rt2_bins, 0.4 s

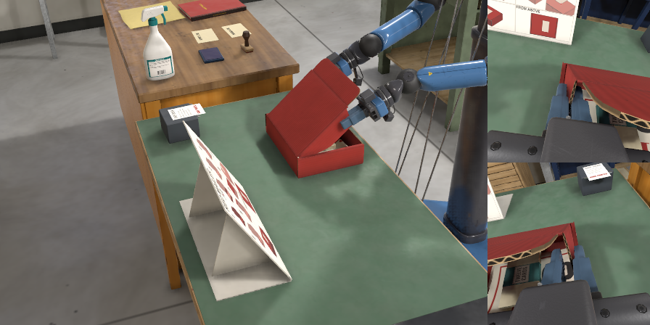R 463 -141 159, 91 0 -42, 0 -100 0, 16. L 474 132 156, 91 0 -42, 0 -100 0, 7. Base. Camera 1163 1594 1094, -21 -81 -55, -96 29 -6

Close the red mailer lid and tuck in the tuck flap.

0 98 104 141 131 131 128 212 128 128 128 128 128 128 234 128 128 128
